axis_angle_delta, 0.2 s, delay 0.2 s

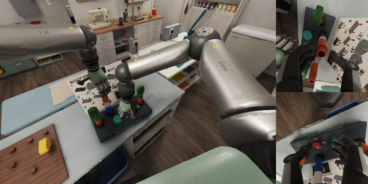R 474 -94 1032, 0 -1 -100, -3 100 -1, 54, tips 0 -36 145, 23 35 147, 0 36 147, -23 35 147. L 607 24 1150, -2 -2 -100, 89 45 -3, 47, tips 0 31 145, 23 -27 146, 0 -33 147, -23 -26 146. Base. Camera 132 -27 1599, 64 -23 -73, -33 -94 0

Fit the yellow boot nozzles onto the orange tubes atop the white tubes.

right position: -0.8 0.3 -0.1; rotation: 0.23 0.96 0.14 0.2; gripper: 5.4; thumb: 0.0 -0.1 0.0; index: 0.0 0.0 0.0; middle: 0.0 0.0 0.0; ring: 0.0 0.0 0.0
left position: 0.1 0.5 5.1; rotation: 0.04 -0.02 1.00 10.8; gripper: 5.5; thumb: 0.0 0.5 0.0; index: 0.0 -0.8 0.1; middle: 0.0 -0.3 0.0; ring: 0.0 -0.9 0.0
base: 0.0 0.0 0.0
